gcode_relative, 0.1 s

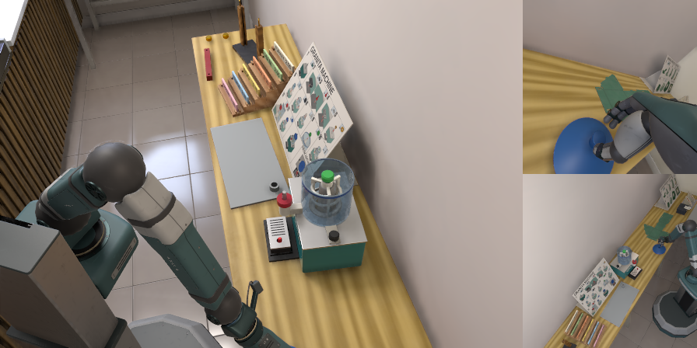R -18 -521 896, 13 -5 -99, -36 -93 0, 38, tips 15 20 124, 24 73 125, 7 73 125. Base. Camera -386 -654 1954, 63 25 -74, 31 -95 -6

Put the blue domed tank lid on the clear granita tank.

G91 G1 X-0.2 Y0.3 Z-7.3 A0.0 B0.1 C-0.1 S38.5
